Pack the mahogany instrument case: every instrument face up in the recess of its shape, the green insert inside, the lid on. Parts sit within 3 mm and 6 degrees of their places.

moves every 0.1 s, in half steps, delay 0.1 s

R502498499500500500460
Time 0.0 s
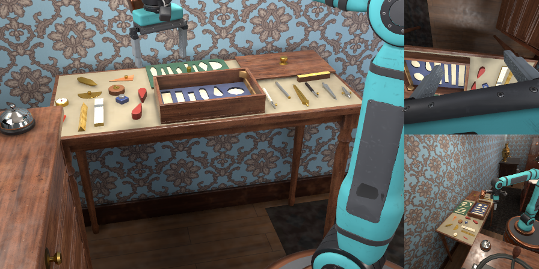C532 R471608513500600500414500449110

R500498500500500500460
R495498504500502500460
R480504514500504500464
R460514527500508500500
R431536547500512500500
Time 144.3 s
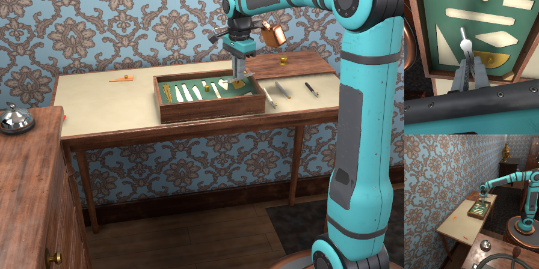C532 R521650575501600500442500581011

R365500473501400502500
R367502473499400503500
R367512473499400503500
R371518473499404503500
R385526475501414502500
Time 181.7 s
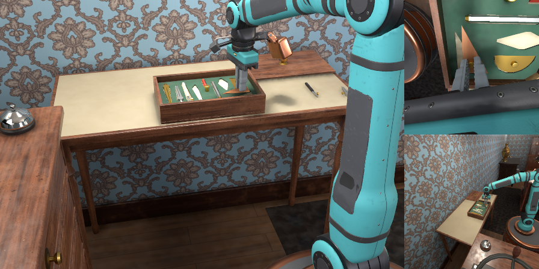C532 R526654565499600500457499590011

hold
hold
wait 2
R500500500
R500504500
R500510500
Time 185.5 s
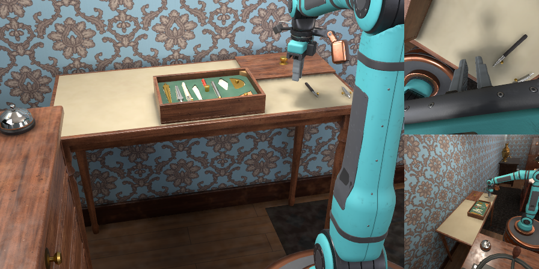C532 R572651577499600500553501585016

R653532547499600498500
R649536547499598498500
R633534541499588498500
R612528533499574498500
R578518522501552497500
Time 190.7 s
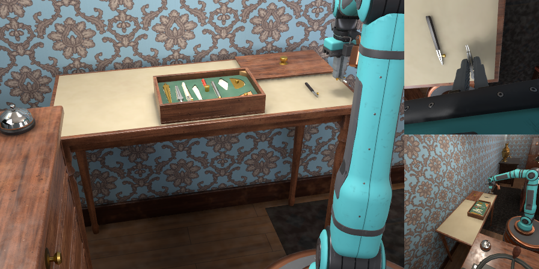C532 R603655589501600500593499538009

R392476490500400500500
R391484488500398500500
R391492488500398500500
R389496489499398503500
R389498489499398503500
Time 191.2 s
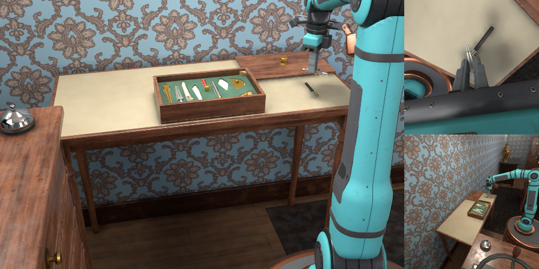C532 R581650587501600500545500589009

R390498491499398503500
R392496490501398502500
R392496490501398502500
R391496488501398502500
R389498489500398500500
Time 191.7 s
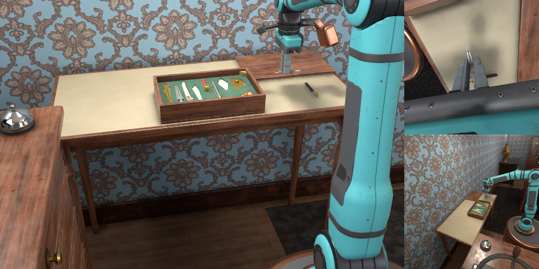C532 R557650586500600500468501595009

R389498489500400500500
R390496491501400502500
R392496490501400502500
R392498490501398502500
R392502490501398502500
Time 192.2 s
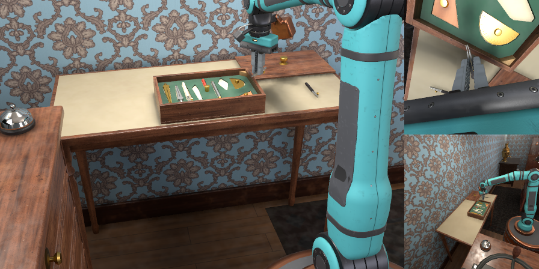C532 R535650585501600500414501550009

R395508491499402503500
R405518490499412503500
R422530492501428502500
R445532494501450502500
R467524495501470502500
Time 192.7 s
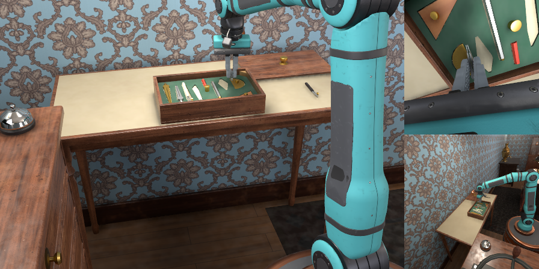C532 R515654583501600500401501489009

R486512498
R495504498500494500500
hold
R499498498500500500500
hold
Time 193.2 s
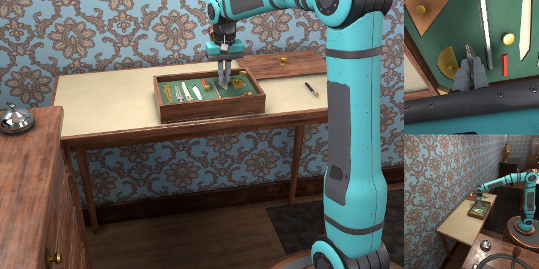C532 R513656583501600500402501480009

hold
hold
R502498499
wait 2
R502500499
R502504499
R502510499
R502512499
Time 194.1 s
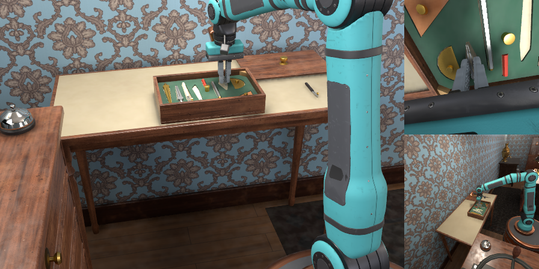C532 R513657583501600500402501480009

R502512499
hold
hold
hold
R501502497500500500505
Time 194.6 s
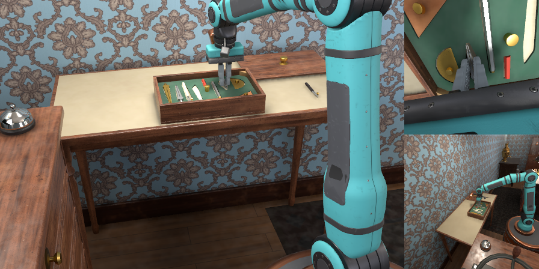C532 R513659583500600500402501480009

hold
hold
hold
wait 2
R499496498500500500494
hold
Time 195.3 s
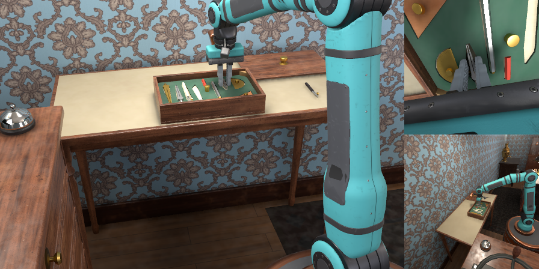C532 R513659583500600500402500480010

hold
hold
R502498499500500500497
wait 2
R499494498
R499492498
R500492500
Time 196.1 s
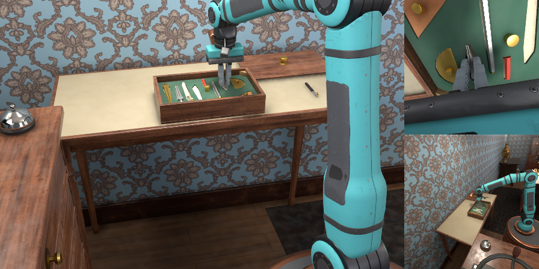C532 R513659583500600500402500480009

hold
R501498502
R500500500
R500502500
hold
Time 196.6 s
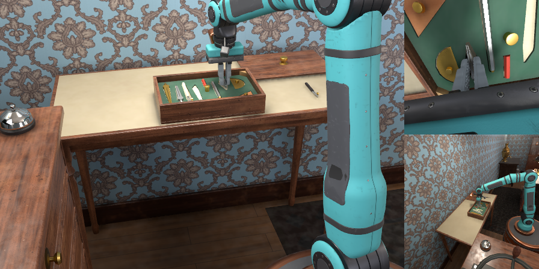C532 R513659584501600500402500480009

hold
hold
R501500497501500502505
hold
hold
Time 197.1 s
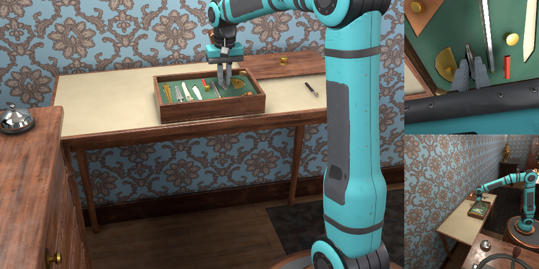C532 R513659584500600500402500480014

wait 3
R500492500
R502484499
R506468499
R515454500
R541454503
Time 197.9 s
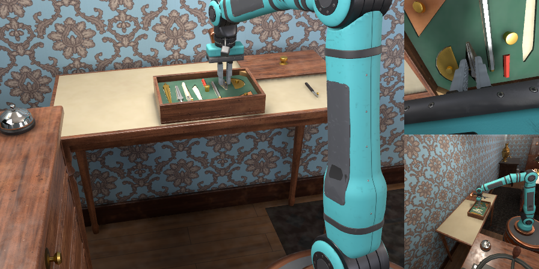C532 R513657584500600500402500480014

R571464507
R611478511
R638490514
R658498518499502498500
R665506520
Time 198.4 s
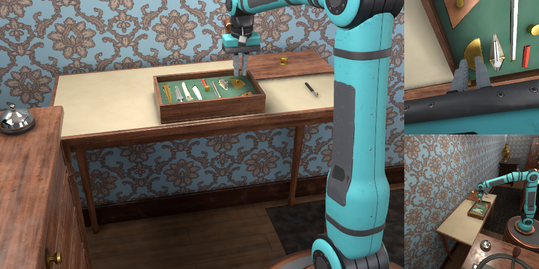C532 R531651586499600500402499480014

R667514519
R668524518
R668532518502502499500
R664536518
R648534516
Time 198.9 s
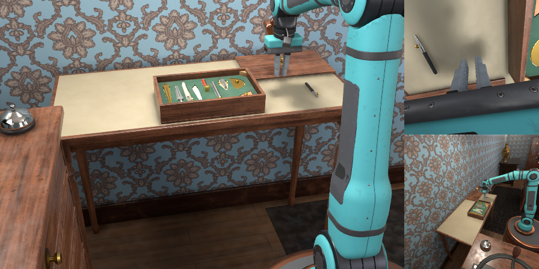C532 R565655589499600500402499481014

R624528512
R587518509
R553510505
R525504502
R509500500499500498500
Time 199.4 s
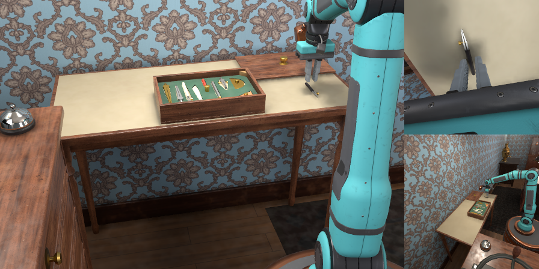C532 R586660592499600500402499482014

hold
hold
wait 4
R498496496
hold
hold
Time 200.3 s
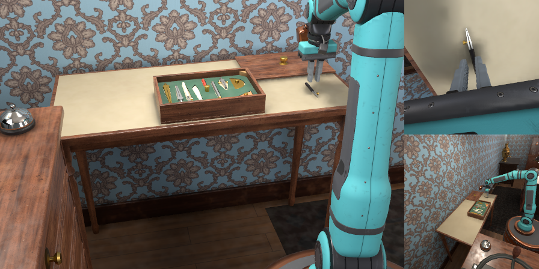C532 R586661592500600500402500482014

R499504498502500499510
R497510499
R497524497
R497534497
R497538497
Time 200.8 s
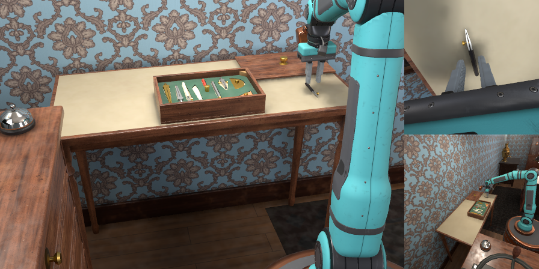C532 R586663592500600500402500482024

R498536496
R498526496
R499514498
hold
R499500498
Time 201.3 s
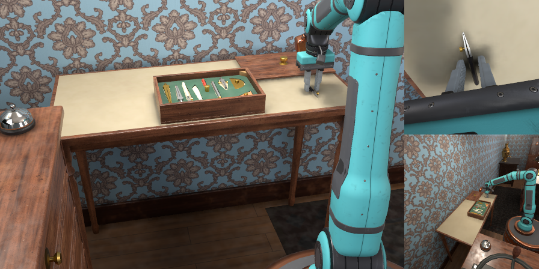C532 R586669592500600500402500482024

hold
hold
R501498497500500500484
hold
hold
hold
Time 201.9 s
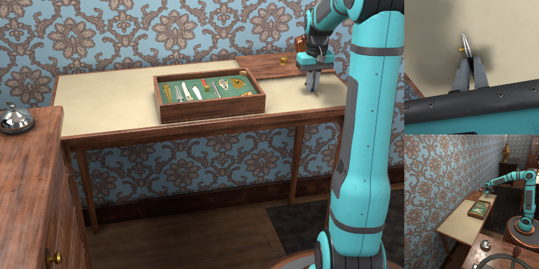C532 R586669592500600500402500482009

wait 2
R499496498
R499492498
R499484498
R498474496
R494460496500496500500
R487448495500490500500
